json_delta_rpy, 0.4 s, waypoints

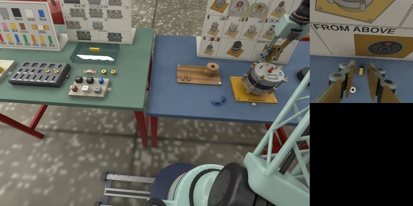R 792 -437 846, 0 0 -100, -14 -99 0, 28. Base. Camera 49 214 1443, 53 3 -85, 7 -100 0

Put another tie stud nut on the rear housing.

{"arm": {"position": {"x": -0.1, "y": -1.0, "z": -24.2}, "rotation": {"roll": 0.0, "pitch": 0.0, "yaw": -0.5}}, "base": {"forward": 0.0, "left": -0.1, "turn_left": 0.0}}
